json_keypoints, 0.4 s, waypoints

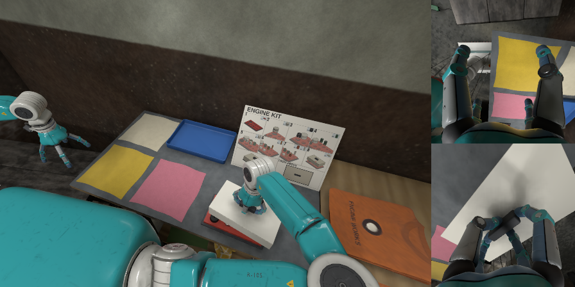R 309 -439 135, 0 -1 -100, -94 33 0, 10, tips 0 -11 123, 34 0 123, 0 12 123, -33 0 122. L 342 268 203, 1 0 -100, 71 70 0, 126, tips 0 73 123, 73 0 123, 0 -73 123, -73 0 123. Base. Camera -24 -373 782, 68 12 -72, 20 -98 3
{"right": {"points": [308.4, -438.0, 255.0, 322.7, -443.6, 135.1, 294.7, -433.9, 135.0], "thumb": [0.0, -11.4, 122.8], "index": [33.8, 0.0, 122.7], "middle": [0.0, 11.7, 122.7], "ring": [-33.4, 0.0, 122.4]}, "left": {"points": [341.8, 268.1, 322.7, 394.4, 319.1, 202.8, 290.5, 216.4, 202.6], "thumb": [0.0, 72.7, 123.1], "index": [72.8, 0.0, 123.1], "middle": [0.0, -72.8, 123.1], "ring": [-72.8, 0.0, 123.1]}, "base": [0.0, 0.0, 0.000]}

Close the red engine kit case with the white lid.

{"right": {"points": [307.0, -411.8, 253.0, 317.1, -414.3, 133.1, 297.5, -410.6, 133.0], "thumb": [0.0, 9.7, 108.8], "index": [1.8, -2.0, 108.7], "middle": [0.0, -16.6, 100.2], "ring": [-2.4, -2.0, 109.4]}, "left": {"points": [342.4, 268.5, 323.1, 394.9, 319.4, 203.2, 291.0, 216.8, 203.1]}, "base": [-0.1, 0.0, 0.000]}
